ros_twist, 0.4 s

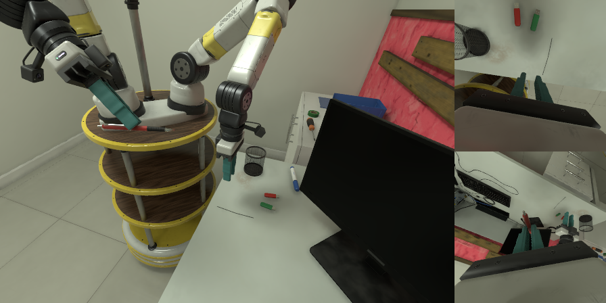R 533 -115 377, 50 47 -72, -86 25 -44, 9. L 486 138 115, 0 0 -100, 66 -76 0, 24. Camera 938 -121 571, -72 39 -58, 45 89 5

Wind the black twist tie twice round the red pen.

right_twist: {linear: {x: -0.151, y: -0.145, z: 0.103}, angular: {x: -0.22, y: -0.15, z: 0.29}}
right_gripper: {position: 0.000}
left_twist: {linear: {x: 0.022, y: -0.074, z: -0.076}, angular: {x: 0.00, y: 0.00, z: 0.00}}
left_gripper: {position: 0.024}
